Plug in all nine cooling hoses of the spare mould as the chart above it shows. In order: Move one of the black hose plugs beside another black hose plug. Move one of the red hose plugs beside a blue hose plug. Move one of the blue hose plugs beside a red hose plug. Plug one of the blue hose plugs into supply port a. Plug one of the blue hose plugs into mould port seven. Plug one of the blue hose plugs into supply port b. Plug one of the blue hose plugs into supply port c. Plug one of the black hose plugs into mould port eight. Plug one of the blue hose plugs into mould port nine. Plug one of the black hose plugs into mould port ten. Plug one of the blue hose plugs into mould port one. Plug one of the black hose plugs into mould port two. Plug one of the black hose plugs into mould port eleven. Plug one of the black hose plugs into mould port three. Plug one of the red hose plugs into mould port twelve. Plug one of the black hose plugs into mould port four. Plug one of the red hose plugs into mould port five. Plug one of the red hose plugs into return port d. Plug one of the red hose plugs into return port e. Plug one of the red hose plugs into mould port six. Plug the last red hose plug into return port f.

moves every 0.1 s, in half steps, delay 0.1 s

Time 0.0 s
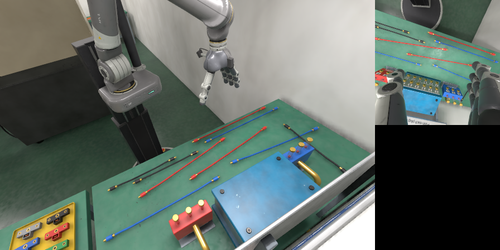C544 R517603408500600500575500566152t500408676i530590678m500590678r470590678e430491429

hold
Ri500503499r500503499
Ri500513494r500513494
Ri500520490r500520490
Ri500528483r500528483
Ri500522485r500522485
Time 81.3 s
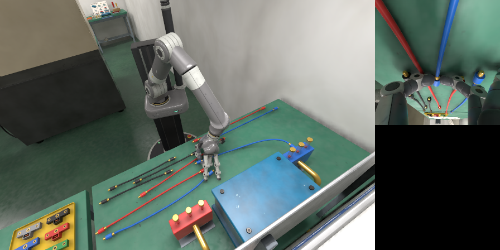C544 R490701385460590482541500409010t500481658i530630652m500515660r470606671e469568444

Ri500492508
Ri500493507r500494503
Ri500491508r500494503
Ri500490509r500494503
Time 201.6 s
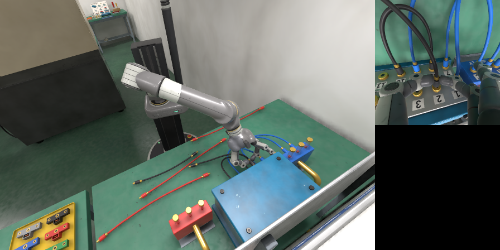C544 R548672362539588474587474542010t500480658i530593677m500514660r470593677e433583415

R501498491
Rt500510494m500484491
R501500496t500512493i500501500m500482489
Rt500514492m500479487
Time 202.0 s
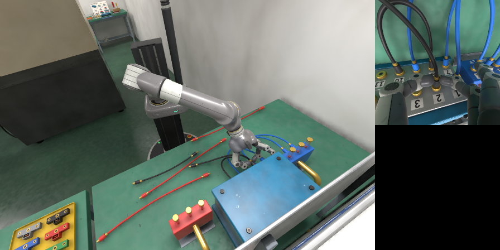C544 R549672361539588474587474542010t500480657i530594676m500514660r470594676e434583415

Rt500515491m500477485
R503500495t500518489m500473481
R503500491497500499500m500473482
R505500488497502499500t500519489m500472481
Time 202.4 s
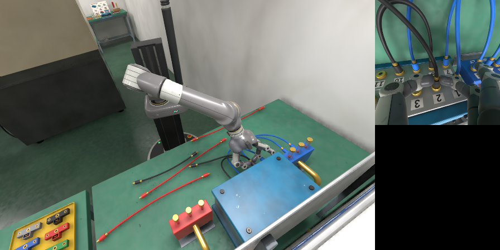C544 R549672360539588473587474542010t500481657i530595676m500514660r470594676e434583415

R506500486
R509500481
R510500478
R509500481
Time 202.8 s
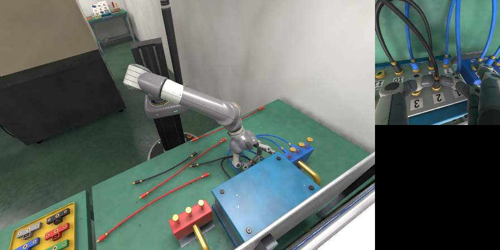C544 R550673360539588473587474542010t500481657i530595676m500514660r470594676e435584415

R509500481
hold
hold
R503500491
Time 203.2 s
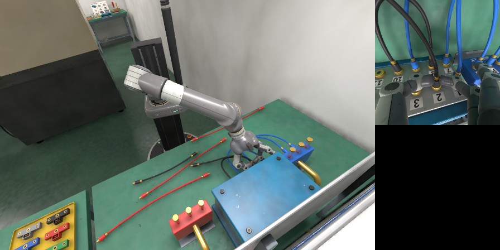C544 R550673359539588473587474542010t500481657i530595676m500514660r470594676e436585414

R499500498t500514493m500477487
R500500500t500505498m500491496
Rt500499500m500500499
Rt500498500m500502500
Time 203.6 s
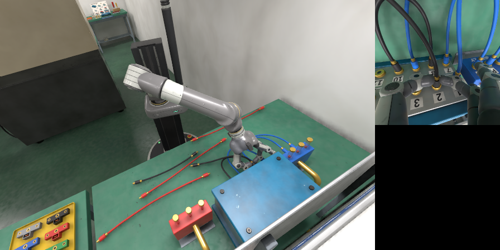C544 R550673359539588472587474542010t500481657i530595676m500514660r470594676e435584415

Rt500496500m500503500
hold
Rm500502500
hold
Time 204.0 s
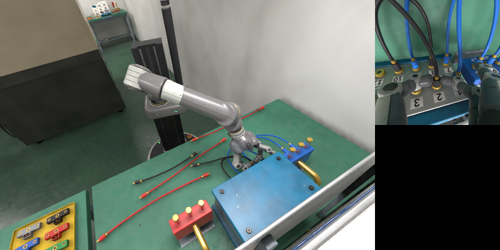C544 R550673359539588472587474542017t500477658i530595676m500517660r470594676e435584415

R499496503t500498500i500504498m500505500r500504498
R490478507t500497500i500516491m500505500r500516492
R477460514i500522487r500520489e472478517
R454460519498508501500i500519488r500519488e463464529
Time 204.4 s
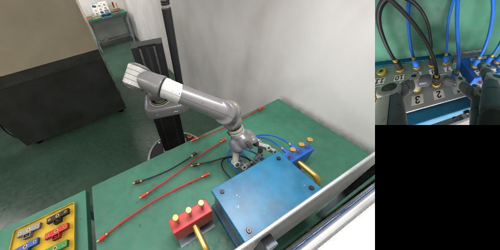C544 R549669360539588472587474542024t500475657i530604672m500522660r470604672e434582416

R433474521499516503500i500514489m500501500r500514490
R416492520499524504500i500509493r500511492
R404508520499532504500i500506495r500507494
R393518519500536506500
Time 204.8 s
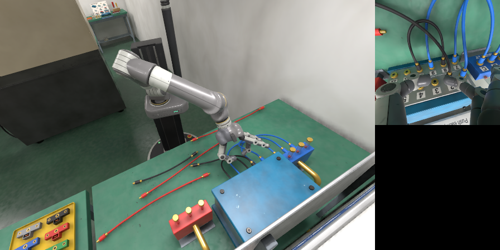C544 R535665364535588467592476532026t500474657i530621660m500523660r470621660e426572425

R386520519500538506500r500502498e478450564
R385518513498538507500i500502498r500503497e484458562
R385516507499540509500e492462559
R385512503501542508500
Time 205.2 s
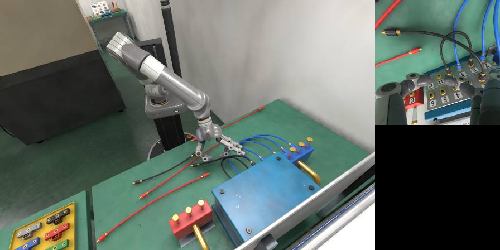C544 R510669367521588457598479505026t500474657i530622660m500523660r470622660e420560440

R386510496502542508500r500504496
R383508489503544510500i500504497
R384506486503546510500
R386506486503544510500i500502498e496494514
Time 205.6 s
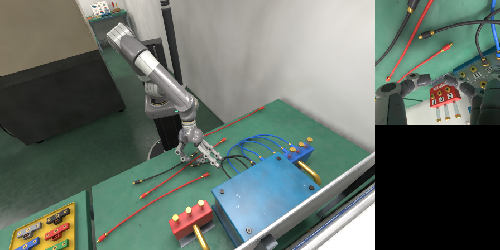C544 R483671366501589454595484472026t500474657i530623659m500523660r470622659e420554450

R386510484503544510500e490500503
R384516484502544508500e489504493
R387522488502544508500e488506487
R388528491504542507500e487512479
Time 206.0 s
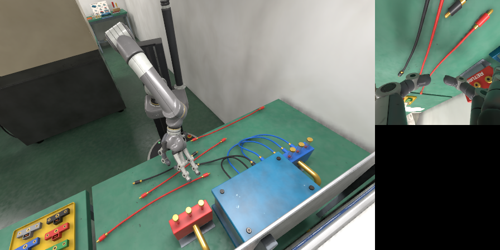C544 R454674363479589460578490438026t500474657i530625657m500523660r470622659e418554452

R388532491504542507500e483516474
R389536493504542507500e480520469
R391540495504540507500e476524465
R401540498506536505500e475524466
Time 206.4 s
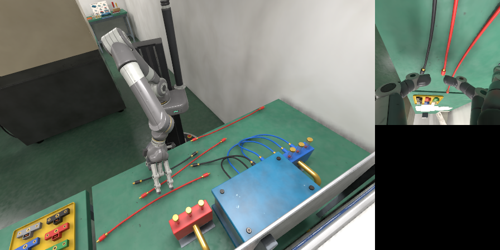C544 R428682362464589473554496416026t500474657i530625657m500523660r470622659e414557447

R415536497503530503500e476524470
R439528498503522503500
R460518500503514503500
R479508500501506502500
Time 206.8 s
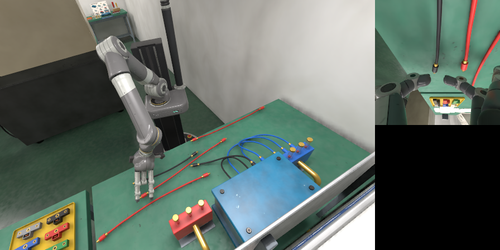C544 R411689361458589484536500407026t500474657i530625657m500523660r470622659e408562440

R492504501
R496502499500502500500
hold
hold
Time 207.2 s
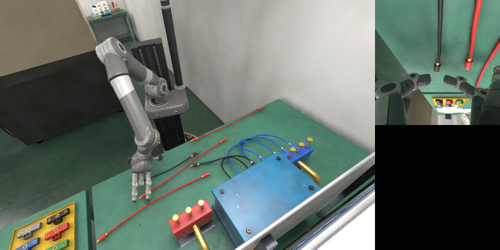C544 R409690361457589485533500406026t500474657i530625657m500523660r470622659e407563439

hold
R498520501500504500500
R496540499500508500500
R497544497500508500500
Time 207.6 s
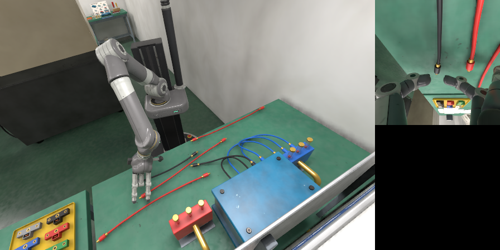C544 R409693362457589486531500405026t500474657i530625657m500523660r470622659e407564438

R499538498
R501534502
R501530502
R501524502t500505501m500495500r500503497
